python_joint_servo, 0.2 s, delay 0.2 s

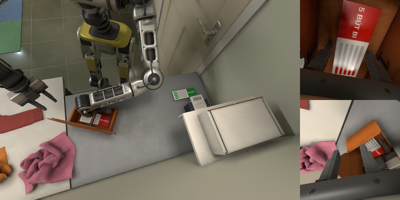R joints 65 42 -73 107 72 -74 1, 451 -96 151, 17 31 -94, -87 48 0, 41. L joints 54 24 -78 86 55 -80 -30, 453 71 20, 8 -6 -99, 100 -1 9, 68. Torso joints 450. Base. Camera 563 315 757, -36 4 -93, -19 98 11
right.servo_j([1.131, 0.728, -1.282, 1.875, 1.252, -1.294, 0.024])
right.gripper.move(0.041)
left.servo_j([0.950, 0.414, -1.358, 1.509, 0.965, -1.390, -0.522])
left.gripper.move(0.068)
torso.move(0.450)
base.move(0.000, 0.000, 0.000)

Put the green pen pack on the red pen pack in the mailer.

right.servo_j([1.131, 0.727, -1.283, 1.874, 1.251, -1.294, 0.024])
left.servo_j([0.998, 0.565, -1.329, 1.831, 0.862, -1.458, -0.388])
